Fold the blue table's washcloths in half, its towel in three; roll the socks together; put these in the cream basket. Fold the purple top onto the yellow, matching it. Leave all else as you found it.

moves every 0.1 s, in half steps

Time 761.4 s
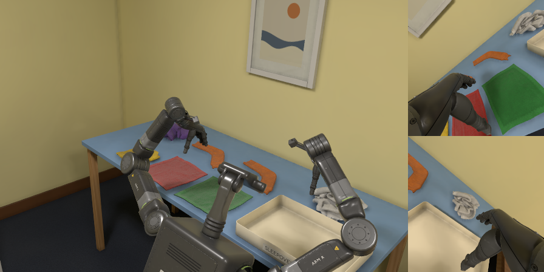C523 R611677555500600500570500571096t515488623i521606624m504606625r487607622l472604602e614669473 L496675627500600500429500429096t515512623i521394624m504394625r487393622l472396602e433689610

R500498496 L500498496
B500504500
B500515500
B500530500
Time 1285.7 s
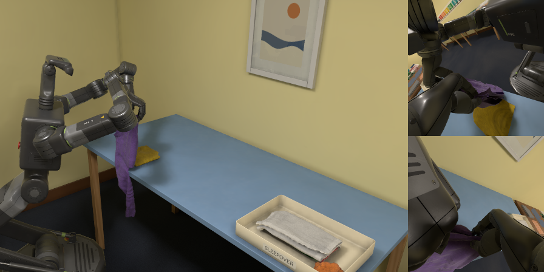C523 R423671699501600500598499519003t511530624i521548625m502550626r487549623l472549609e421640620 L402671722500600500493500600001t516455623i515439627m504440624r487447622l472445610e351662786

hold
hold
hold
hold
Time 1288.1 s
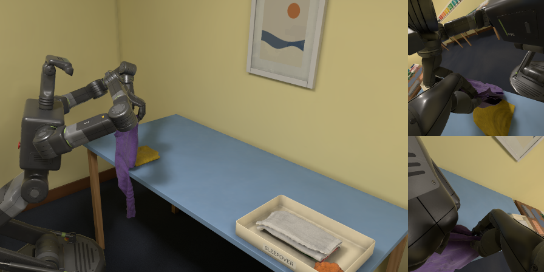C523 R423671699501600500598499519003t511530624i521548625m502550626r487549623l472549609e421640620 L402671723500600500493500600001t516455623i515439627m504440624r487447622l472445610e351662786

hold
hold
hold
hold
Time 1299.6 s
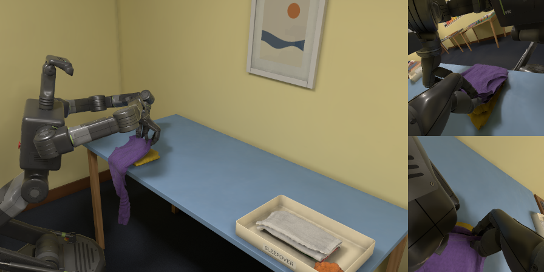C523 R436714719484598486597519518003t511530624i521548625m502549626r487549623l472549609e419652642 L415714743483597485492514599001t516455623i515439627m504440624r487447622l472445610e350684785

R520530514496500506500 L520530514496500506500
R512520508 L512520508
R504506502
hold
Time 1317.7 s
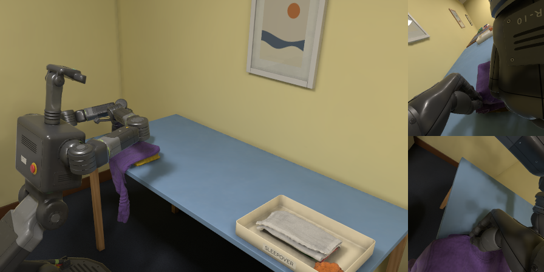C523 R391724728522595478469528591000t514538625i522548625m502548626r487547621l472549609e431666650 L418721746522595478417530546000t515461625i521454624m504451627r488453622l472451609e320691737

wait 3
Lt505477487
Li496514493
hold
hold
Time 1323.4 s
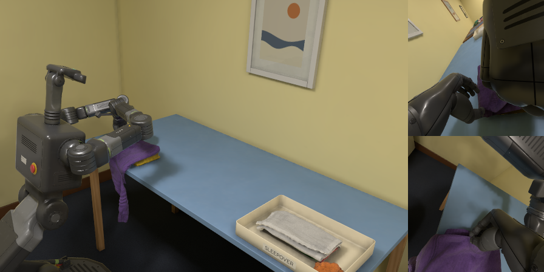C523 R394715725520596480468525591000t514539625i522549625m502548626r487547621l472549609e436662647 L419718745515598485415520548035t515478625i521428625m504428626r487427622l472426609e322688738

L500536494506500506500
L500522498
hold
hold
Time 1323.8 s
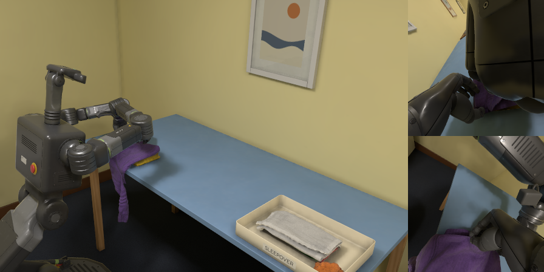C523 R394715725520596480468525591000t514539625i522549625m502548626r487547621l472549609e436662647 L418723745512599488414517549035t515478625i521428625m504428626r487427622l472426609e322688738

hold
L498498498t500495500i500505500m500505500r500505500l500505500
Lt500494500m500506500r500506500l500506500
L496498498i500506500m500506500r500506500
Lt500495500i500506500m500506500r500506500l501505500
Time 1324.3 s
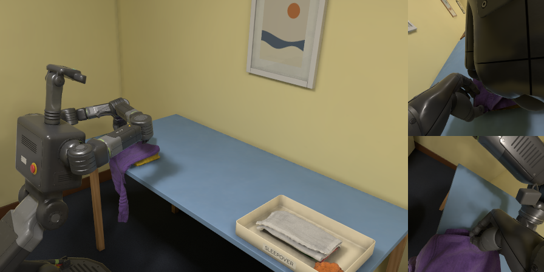C523 R394715725520596480468525591000t514539625i522549625m502548626r487547621l472549609e436662647 L418723745512598488414517549027t515474625i521432626m504432626r487432622l472430609e322688738

L496498500t500495500i500506500m500506500r500506500l500505500
Lt500495500i500506500m500506500r500506500l500505500
L496498500t500495500i500507500m500506500r500506500l500504500
Lt500495500i500507500m500506500r500506500l500505500
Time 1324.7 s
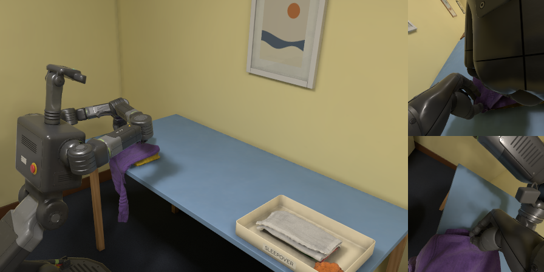C523 R394715725520596480468525591000t514539625i522549625m502548626r487547621l472549609e436662647 L418723745512598488414517549013t515468625i521439626m504440626r487440622l472437609e321688738

L496496500t500494499i500507499m500506499r500506499l500505500
Lt500494499i499508499m500507499r500506499l500505500
L496498500t500494499i499507499m500506499r500506500l500505500
L496498498t500495500i500507499m500506500r500505500l500505500
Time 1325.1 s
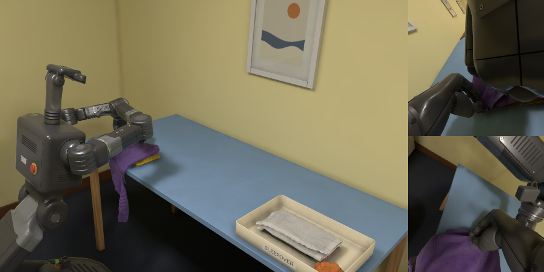C523 R394715725520596480468525591000t514539625i522549625m502548626r487547621l472549609e436662647 L417723745512598488414517549002t515464625i521446626m504447626r487448622l472443609e321688738

Lt500495500i500507498m500506500r500505500l500505500
Lt501493499i500507498r500504500l501505500
Lt501490497i499506498m500503498l501505500
Lt502478492i498513495m501506496
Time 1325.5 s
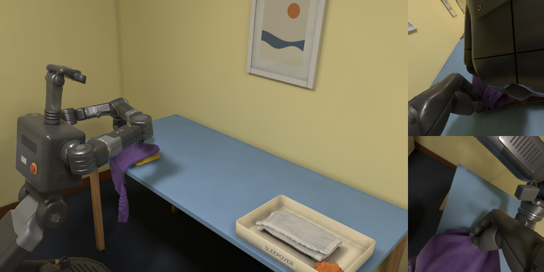C523 R394715725520596480468525591000t514539625i522549625m502548626r487547621l472549609e436662647 L417723745512598488414517549000t515464626i522448626m504450627r487453622l472449609e320688738

Lt504467485i497519492m501510494
Lt505464483i498521491m501511494
hold
Li497520491
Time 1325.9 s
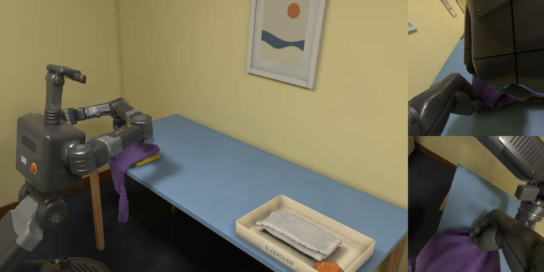C523 R394715725520596480468525591000t514539625i522549625m502548626r487547621l472549609e436662647 L417723745512598488414517549000t514463625i520449626m503450626r487453622l473451609e320688738

hold
L502492496
L504480496500502498500
L506470494498502496500
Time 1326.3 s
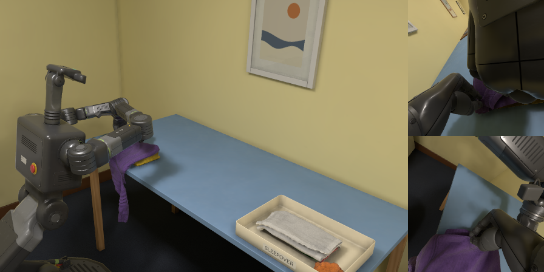C523 R394715725520596480468525591000t514539625i522549625m502548626r487547621l472549609e436662647 L417721745513598488415517549000t514463625i521449626m503450626r487453622l473451609e321688738

L506464492
L506464492498500498500
L506464492498500498500
L506472492
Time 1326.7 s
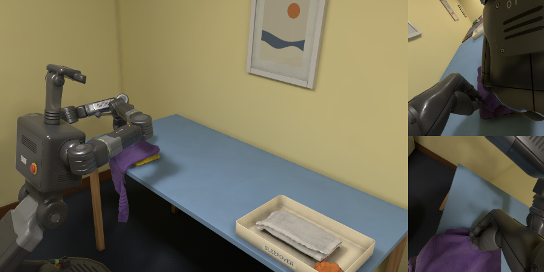C523 R394715725520596480468525591000t514539625i522549625m502548626r487547621l472549609e436662647 L418715744515598486415520549000t514463625i521449626m503450626r487453622l473451609e322686738

L504482494498500498500
hold
hold
hold
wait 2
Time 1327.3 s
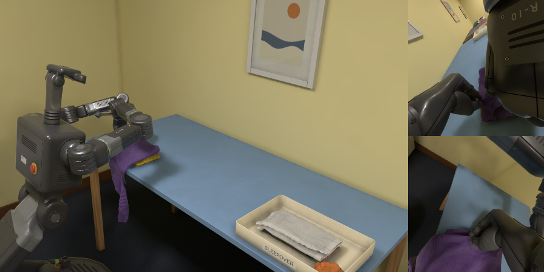C523 R394715725520596480468525591000t514539625i522549625m502548626r487547621l472549609e436662647 L419714744515598485415521549000t514463625i521449626m503450626r487453622l473451609e322686738

R506478490502500504500 L504482494
R514460484506500506500 L512464490500498502500
R520450480508500506500 L518454484
R520454478506500506500e528482474 L520456482e520474500
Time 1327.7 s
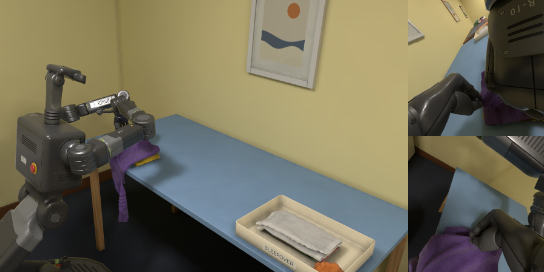C523 R396709723517597483468521592000t514539625i522549625m502548626r487547621l472549609e440660644 L421709742515598485415520548000t514463625i521449626m503450626r487453622l473451609e324683738

R520456478506500506500e528480472 L518460482
R522458478506500506500 L518462484
R524460476506500508500 L520464480502500502500
R526460474506500508500 L522464478504500502500
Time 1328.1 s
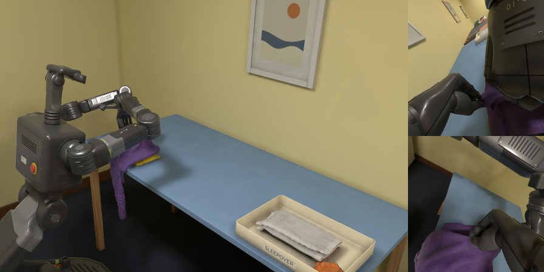C523 R400701719513598487467516593000t514539625i522549625m502548626r487547621l472549609e446657638 L425701739514598485415519548000t514463625i521449626m503450626r487453622l473451609e328679738

R528462472506500506500 L524466476504500502500
R528464470506500504500 L526468474504500502500
R530468468506500506500 L526470472504500504500
R530470466504500506500 L528472470
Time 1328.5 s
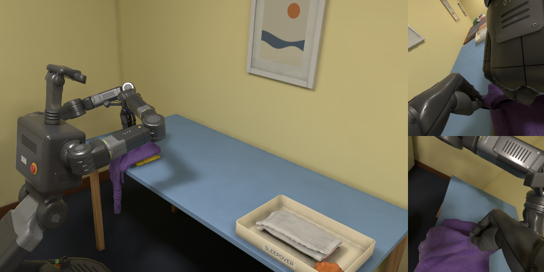C523 R406694714509599492466511593000t514539625i522548625m502548626r487547621l472549609e452656631 L430695735512599488414516549000t514463625i521449626m503450626r487453622l473451609e333675737

R532474466504500506500 L528476470502498504500
R532476466506500506500 L528478470504498504500
R532478466506500506500 L528480472504498504500
R534478464506500506500 L528482470504498504500
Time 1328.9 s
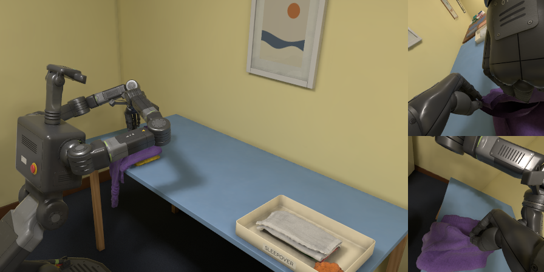C523 R412690708505600495466506594000t514539625i522548625m502548626r487547621l472549609e458657622 L435691730510599490413513548000t514463625i521449626m503450626r487453622l473451609e339671735

R534480464506500506500e526504452 L528484470504496504500e530478488
R534482464506500508500e526506452 L530484470504496502500e530478486
R534484464506500506500e524510450 L530484468504496502500e532482486
R536486462506500506500e524514452 L530488468504496504500e534484482
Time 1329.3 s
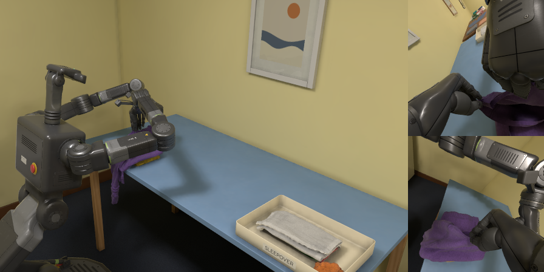C523 R419686701500600500466500594000t514539625i522548625m502548626r487547621l472549609e463658612 L441689724507599493412510546000t514463625i521449626m503450626r487453622l473451609e345667733

R536488462506500506500e522516450 L532492466504496504500
R534490464506500506500e518514454 L530492468504498504500
R522494476 L518494480
hold
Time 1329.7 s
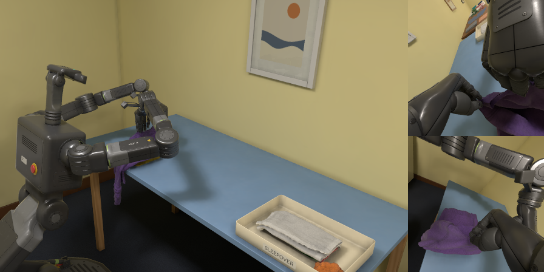C523 R425685695496600504466495594000t514539625i522548625m502548626r487547621l472549609e467661603 L447688718504600495411506545000t514463625i521449626m503450626r487453622l473451609e351665730

hold
L496498500
hold
hold
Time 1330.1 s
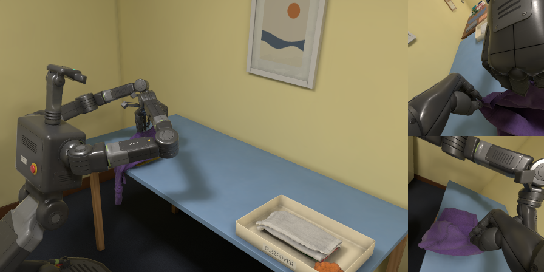C523 R425685695496600504466495594000t514539625i522548625m502548626r487547621l472549609e467661603 L447688719505600495411506545000t514463625i521449626m503450626r487453622l473451609e351665730

hold
R496498498
hold
L496498498
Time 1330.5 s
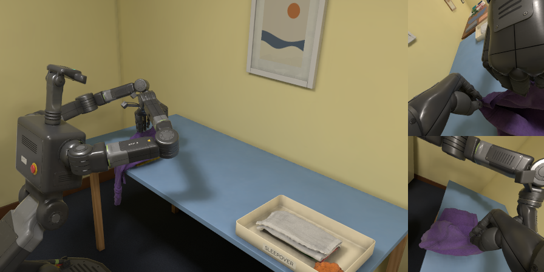C523 R425685695497600504466495594000t514539625i522548625m502548626r487547621l472549609e467661603 L447688718505600495411506545000t514463625i521449626m503450626r487453622l473451609e351665730

R498498500
hold
hold
hold
